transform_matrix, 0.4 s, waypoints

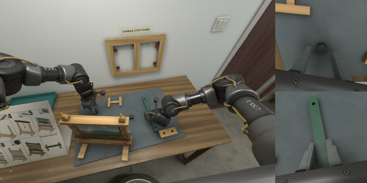R 529 -146 26, 64 7 -76, 11 -99 0, 23. L 582 205 63, 0 0 -100, -99 17 0, 45. Base. Camera 128 -11 697, 66 -9 -75, -14 -99 0
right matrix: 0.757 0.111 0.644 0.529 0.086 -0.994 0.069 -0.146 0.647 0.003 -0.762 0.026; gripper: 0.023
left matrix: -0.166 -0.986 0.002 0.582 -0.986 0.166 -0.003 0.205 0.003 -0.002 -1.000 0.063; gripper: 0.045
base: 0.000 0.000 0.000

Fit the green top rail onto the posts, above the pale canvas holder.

right matrix: 0.748 0.462 0.476 0.496 0.376 -0.886 0.270 -0.100 0.547 -0.024 -0.837 0.164; gripper: 0.017
left matrix: -0.166 -0.986 0.002 0.582 -0.986 0.166 -0.004 0.205 0.003 -0.002 -1.000 0.063
